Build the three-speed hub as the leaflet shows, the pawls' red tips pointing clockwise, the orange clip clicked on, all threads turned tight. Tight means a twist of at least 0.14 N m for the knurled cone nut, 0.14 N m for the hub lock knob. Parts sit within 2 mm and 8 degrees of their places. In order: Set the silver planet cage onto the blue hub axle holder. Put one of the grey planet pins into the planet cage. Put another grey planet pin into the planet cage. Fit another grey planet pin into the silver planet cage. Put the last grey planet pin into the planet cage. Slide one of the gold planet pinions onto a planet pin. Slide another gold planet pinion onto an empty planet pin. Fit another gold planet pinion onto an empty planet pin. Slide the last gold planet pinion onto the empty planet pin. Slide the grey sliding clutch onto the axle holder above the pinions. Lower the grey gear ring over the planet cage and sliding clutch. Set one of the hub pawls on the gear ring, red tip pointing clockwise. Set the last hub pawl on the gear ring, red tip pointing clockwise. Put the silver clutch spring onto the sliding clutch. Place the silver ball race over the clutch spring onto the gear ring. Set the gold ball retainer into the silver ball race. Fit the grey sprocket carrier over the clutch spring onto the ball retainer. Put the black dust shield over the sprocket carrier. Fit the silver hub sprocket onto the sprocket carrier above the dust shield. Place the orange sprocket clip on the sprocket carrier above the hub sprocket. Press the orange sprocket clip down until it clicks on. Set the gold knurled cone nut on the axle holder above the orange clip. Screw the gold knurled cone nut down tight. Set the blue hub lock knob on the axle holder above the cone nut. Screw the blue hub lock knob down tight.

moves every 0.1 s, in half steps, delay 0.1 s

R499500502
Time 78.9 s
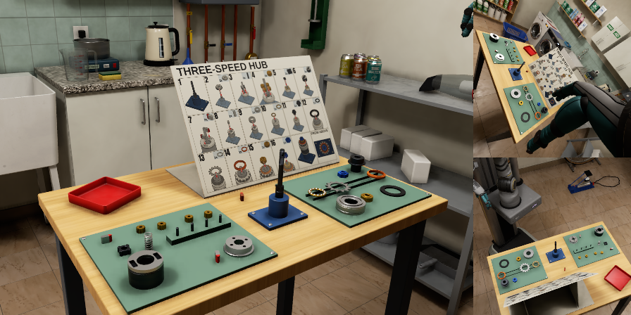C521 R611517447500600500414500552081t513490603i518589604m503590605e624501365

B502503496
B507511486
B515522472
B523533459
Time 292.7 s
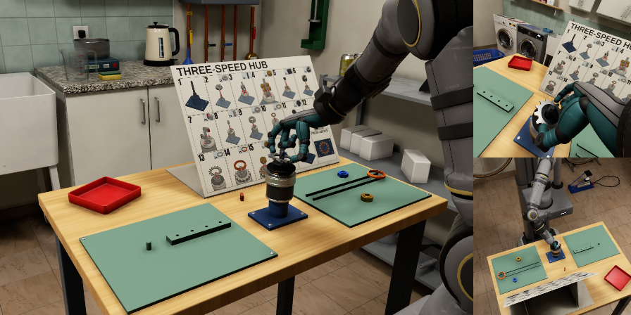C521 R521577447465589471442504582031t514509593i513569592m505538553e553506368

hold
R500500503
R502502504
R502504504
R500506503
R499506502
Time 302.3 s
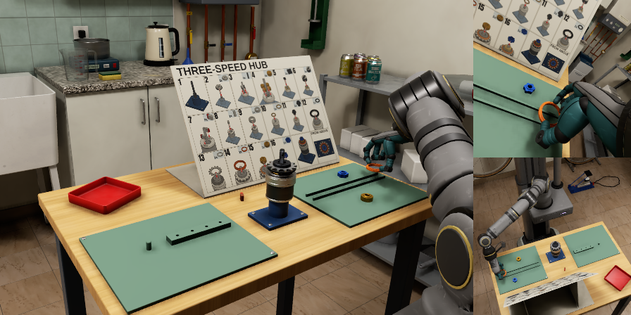C521 R582600495476596487466504594024t514514591i514564592m505537555e569541410

R414436432495500509500t500507499i501492498e433416443
R406442425495500512500t500508498i501491497e435420434
R403446422495500512500t500510498i501489497
R400450423495500512500t500511497i502488496
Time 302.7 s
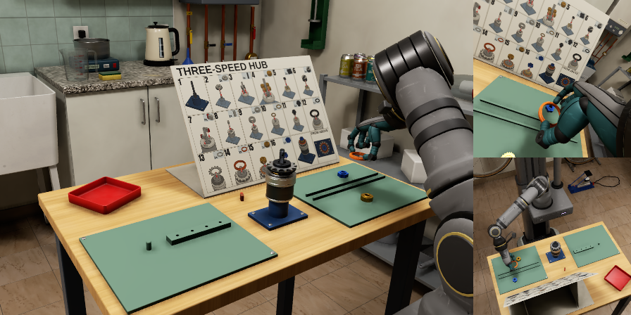C521 R565587481469594486467503594024t514514591i513564591m505538553e556523397

R400450423494498510500t500513497i502487496
R402450424492498512500t500514496i502486495
R402450424494498513500t501514496
R402450424494500513500e500448408
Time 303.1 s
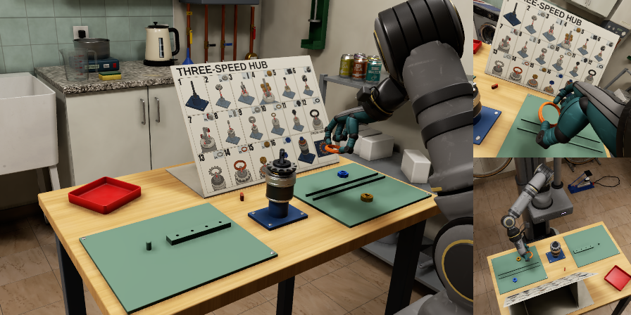C521 R550580469463591483466504594024t513514591i513564592m505538553e552514386

R402452424495500512500
R402454424494500510500
R406460428495498509500
R421472438496498507500
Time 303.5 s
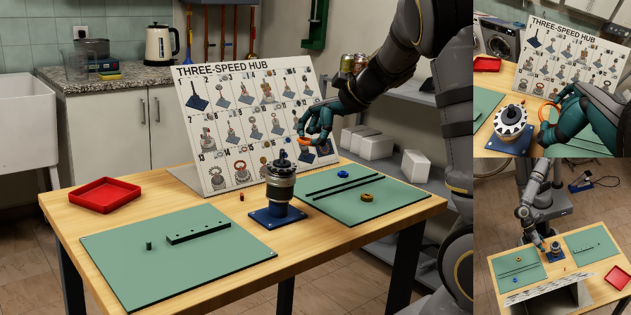C521 R532571455457588481466504594024t514514591i513564592m505538553e555505369

R438486452498498506500
R461508469498500506500
R479528485t500512496i502488496
R492544493t499508498i501492498m500500499
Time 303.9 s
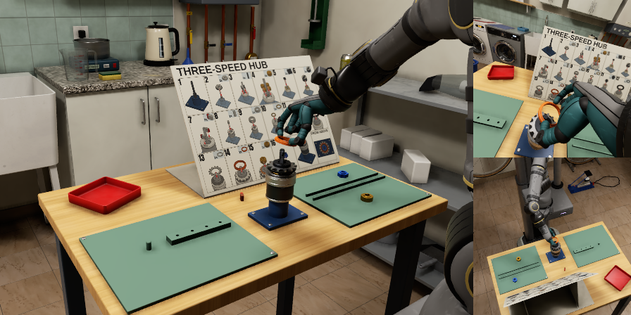C521 R522570447454586479465504594024t514514591i513564592m505538553e562502361

R497546500t499506498i501493498
R500534500
Rt500506498
R502504501
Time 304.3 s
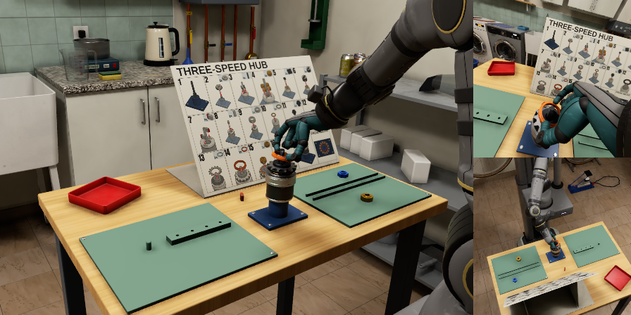C521 R521577447453586479465504594024t513514591i513564592m505538552e559503362

hold
hold
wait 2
R502502501502500494500
R502504501503500490500
